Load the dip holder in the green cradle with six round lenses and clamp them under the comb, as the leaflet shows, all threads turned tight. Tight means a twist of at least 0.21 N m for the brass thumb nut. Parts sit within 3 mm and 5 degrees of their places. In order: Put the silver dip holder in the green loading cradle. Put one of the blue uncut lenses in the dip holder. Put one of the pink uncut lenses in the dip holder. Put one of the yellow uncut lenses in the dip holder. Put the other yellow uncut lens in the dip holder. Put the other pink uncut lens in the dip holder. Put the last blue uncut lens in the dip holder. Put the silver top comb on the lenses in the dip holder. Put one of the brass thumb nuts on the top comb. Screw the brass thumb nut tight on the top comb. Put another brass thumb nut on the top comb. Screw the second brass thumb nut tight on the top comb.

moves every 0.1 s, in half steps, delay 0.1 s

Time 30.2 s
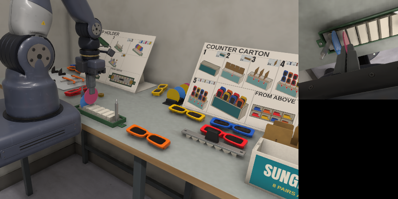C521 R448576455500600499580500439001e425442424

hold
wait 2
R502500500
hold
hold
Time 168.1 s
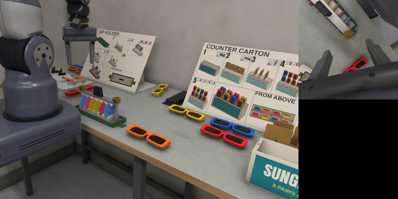C521 R438550464500600499410500456070e412441402

hold
hold
hold
hold
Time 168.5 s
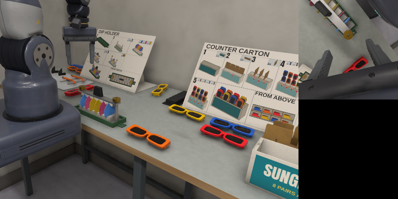C521 R438550464500600499410500456070e412441402

hold
hold
hold
hold
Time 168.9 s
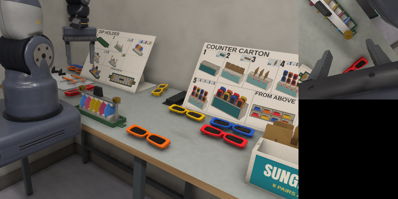C521 R438550464500600499410500456070e412441402

done
